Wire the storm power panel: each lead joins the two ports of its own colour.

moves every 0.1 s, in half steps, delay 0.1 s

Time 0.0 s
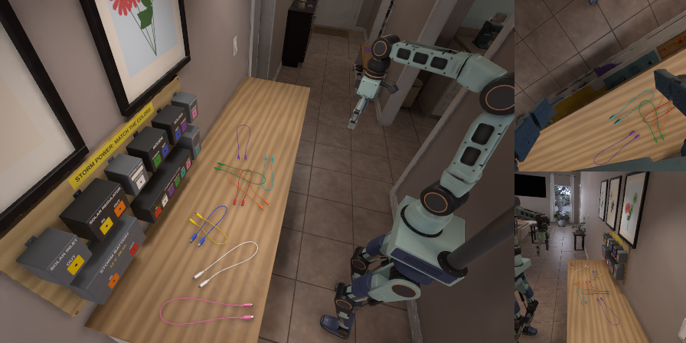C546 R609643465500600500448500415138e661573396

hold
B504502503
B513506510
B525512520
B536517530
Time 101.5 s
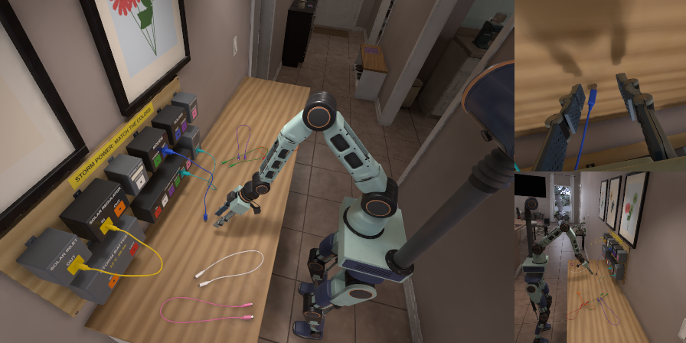C546 R473737405440580497485486402050e549602409

R490514505472544504500
R496504500492514502500
hold
R502500500500498500500
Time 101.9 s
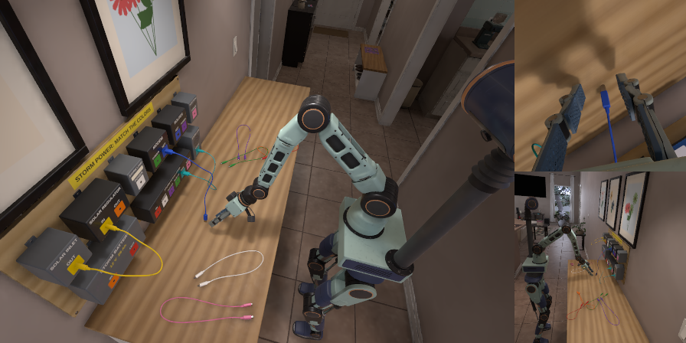C546 R471740405438578500460468414050e548604410

hold
hold
R486500507493496488480
R475498513489494481500
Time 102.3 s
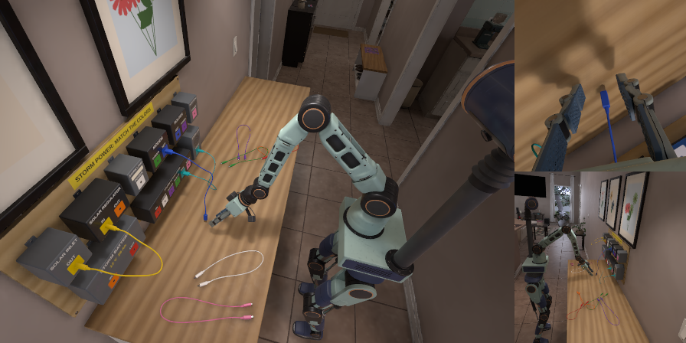C546 R471740405439579499461468414050e549605412

R467498520491496486500
R465502518496498494500
R469502514
R478502509
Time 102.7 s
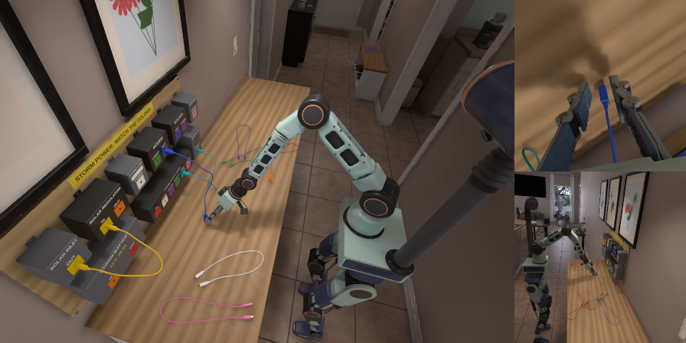C546 R464740409446584493460467414030e549609419

R488500505
hold
hold
hold
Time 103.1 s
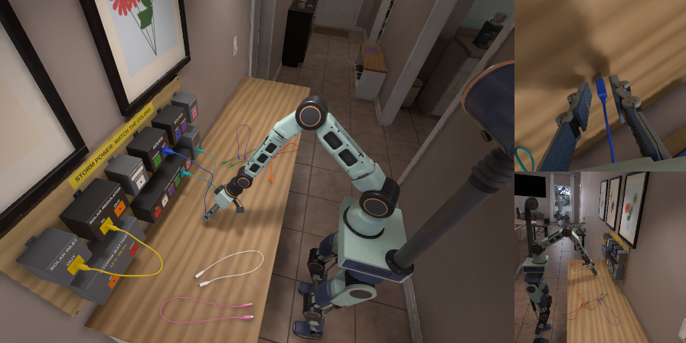C546 R462740410446584493460467414030e548609419

R500500500500500500470
hold
hold
hold
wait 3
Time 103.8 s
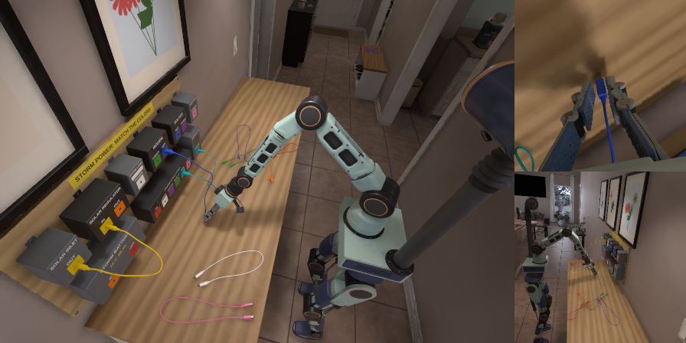C546 R462740410446584493460467414012e548609419

hold
hold
hold
hold
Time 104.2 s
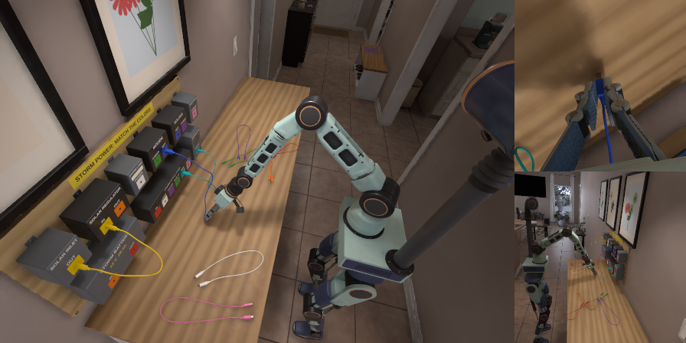C546 R462740410446584493460467414011e548609419

hold
R498470506
R495442512504496502500
R497432518515486509500
R497442520525478517500
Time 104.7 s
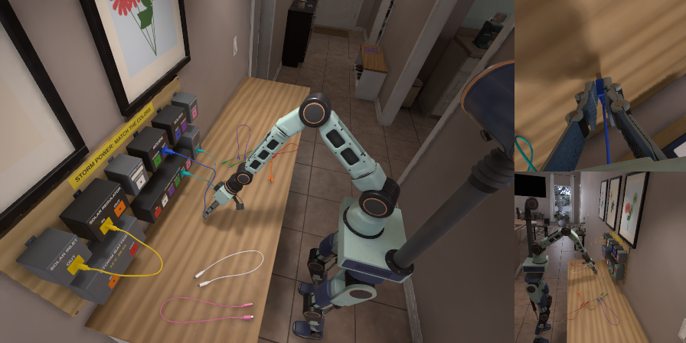C546 R461732412445583494463469412011e553603418

R497444522531472522500
R499446524533468522500
R500446528535468524500
R499448526535468524500
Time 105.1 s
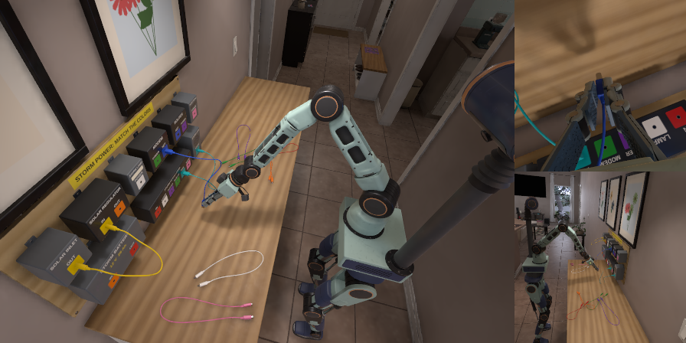C546 R461721416434576499484485402011e558598416

R499446526537468524500
R497444526537470524500
R499444526537472524500
R499446526539472524500
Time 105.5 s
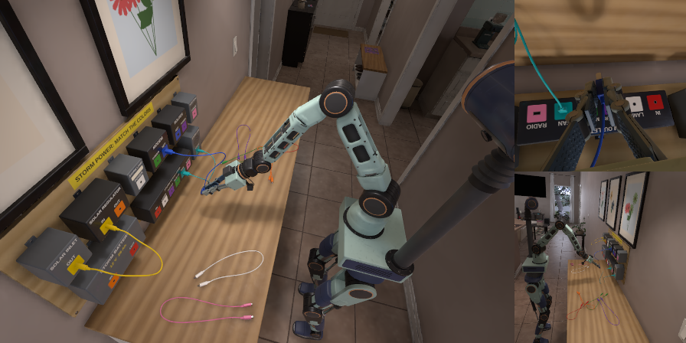C546 R461707423420560501511516402011e564592413

R499444526540472526500
R499444526540472526500
R500442528540474526500
R500442528542476526500
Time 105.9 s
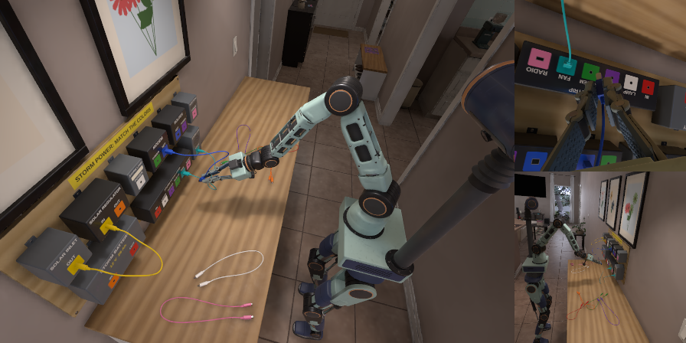C546 R461696428411546499524544413011e566590413

R500444528542476526500
R500446528542476526500
R500446528542478528500
R499444526542478528500
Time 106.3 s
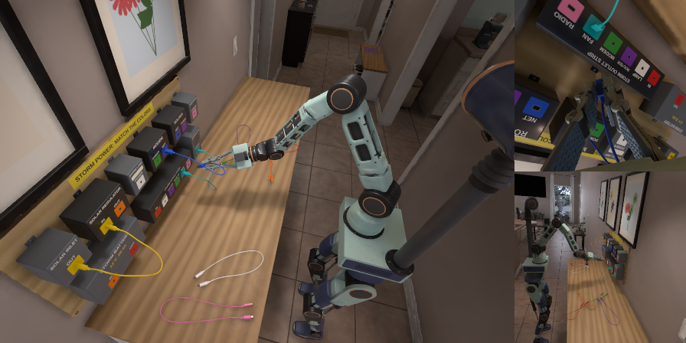C546 R461682434404527492526576441011e569590416

R501446524540478528500
R501446524542478528500
R501450524542480528500
R497450524540480528500
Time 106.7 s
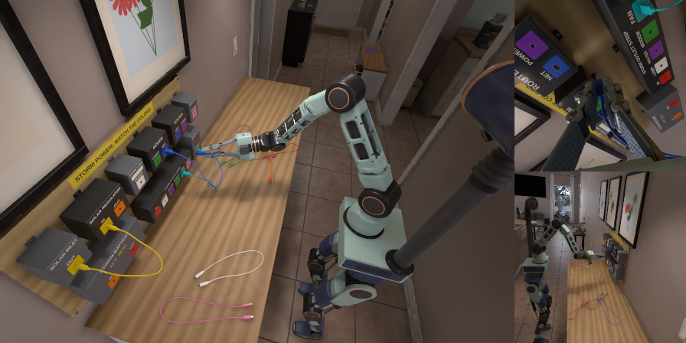C546 R461672439402513484517593468011e569592419

R489454525535484524500
R475464523529486518500
R449478523519492513500
R433494522
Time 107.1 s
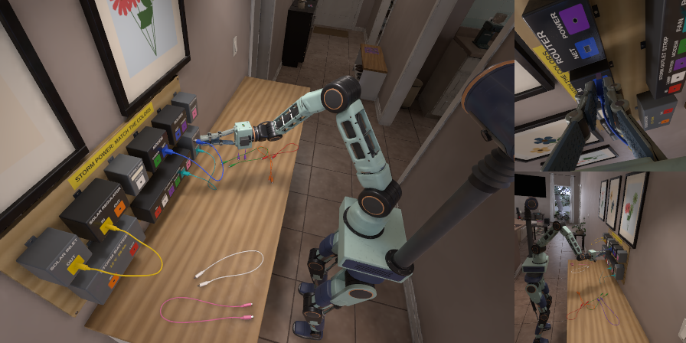C546 R457661445404501472501600499011e565598425

R453500511
hold
hold
R500500500500500500500
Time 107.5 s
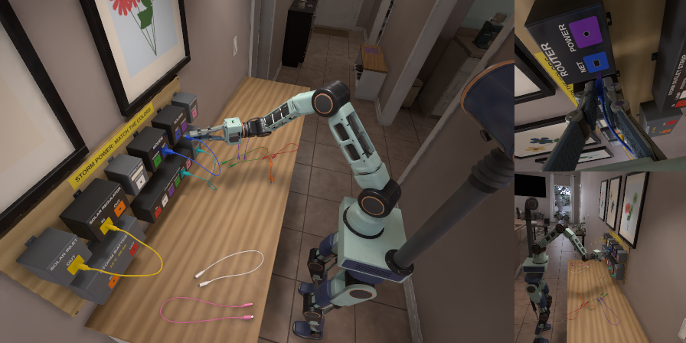C546 R449661447404500472500600500011e563600425

hold
hold
hold
hold
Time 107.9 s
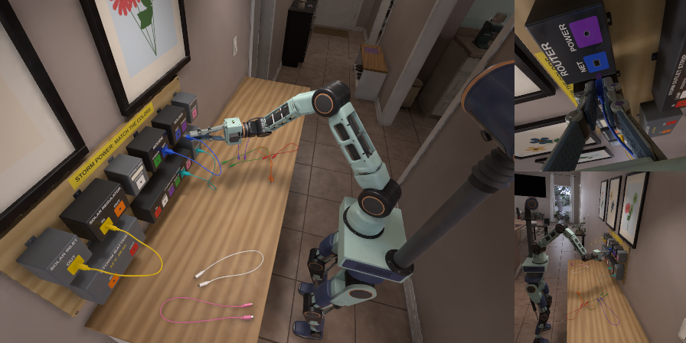C546 R449661447404500471500600500011e562600426

hold
hold
hold
R482500507
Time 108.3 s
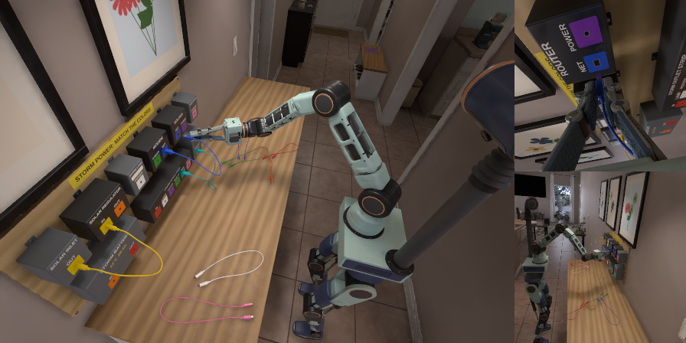C546 R449661447404500471500600500011e562600426

R469502512
R471504510498500500500
R482500505
R490498501
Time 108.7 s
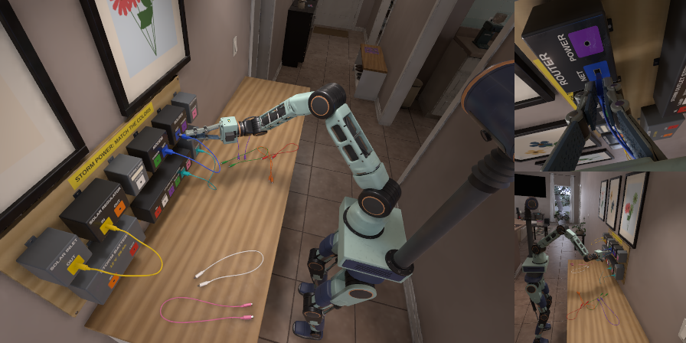C546 R443661450404499471500600499011e560604427

R490500501
R486502501
R484502501
R484502501
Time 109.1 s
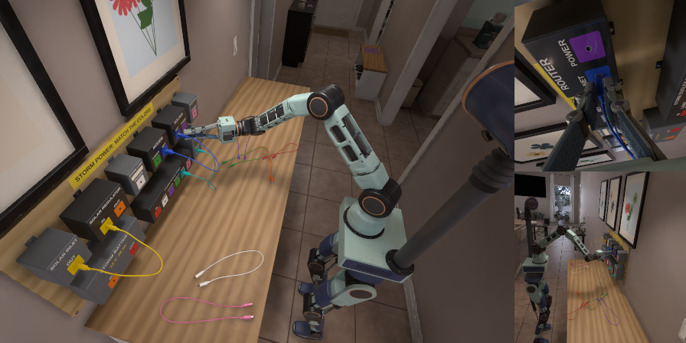C546 R442661450404499471499600499011e559605427

R482502501
R478502501
R476502501
R478502501
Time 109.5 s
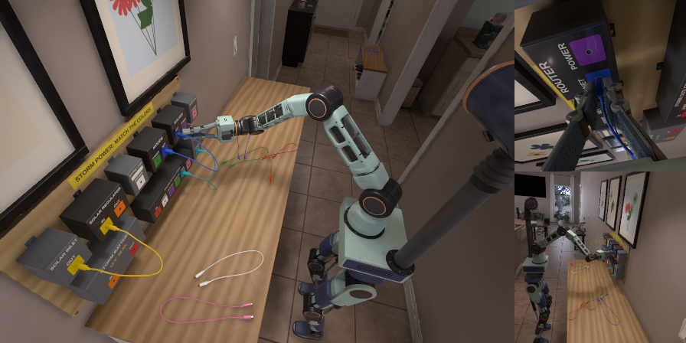C546 R440661451404499471500600499011e558606428

hold
hold
hold
R490500501
R498500500500502500519
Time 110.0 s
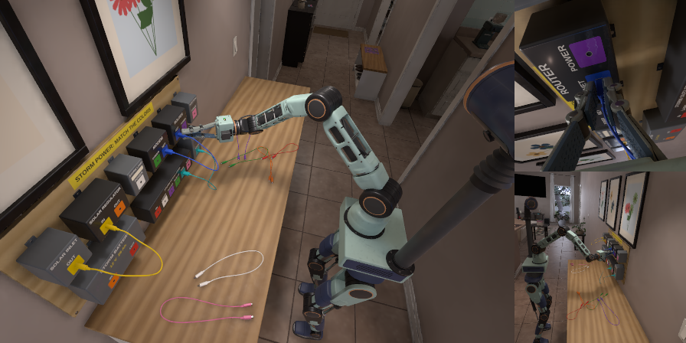C546 R440661451405499470500600499011e558606428

R500500500
hold
hold
R504500502
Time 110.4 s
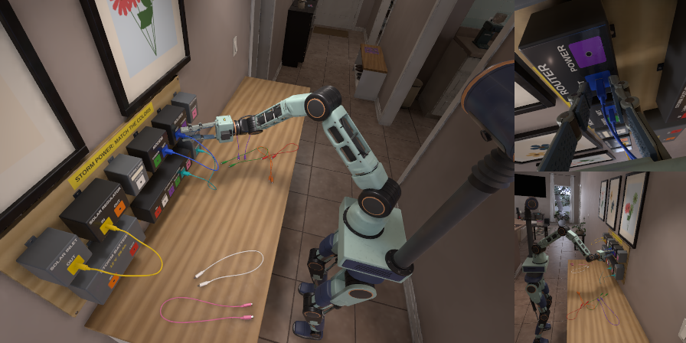C546 R440661451404499471500600499030e558606428

R527500509
R553500515
R577504516504500500500
R585512519510498499500
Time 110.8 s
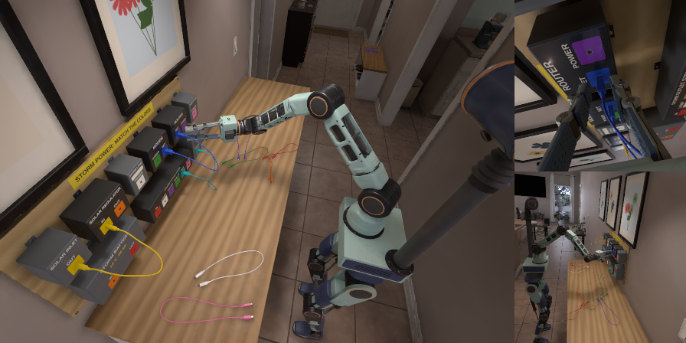C546 R448661453404499471500600499030e563602428

R566536532524496499500
R541562550540492498500
R525580561552490499500
R522586569556490499500
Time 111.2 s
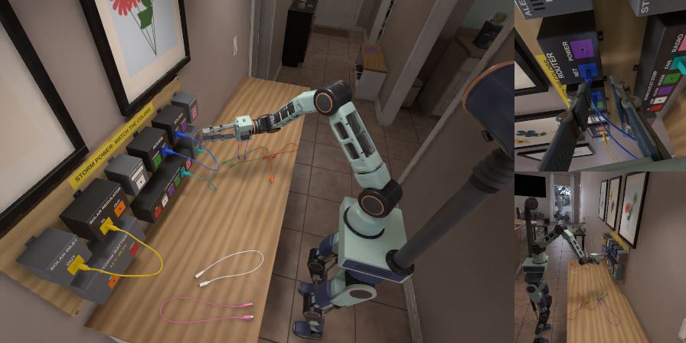C546 R461670461405507469500597522030e563606434

R520584567558488499500
R520582565558486499500
R520584565558484499500
R520586567560482501500
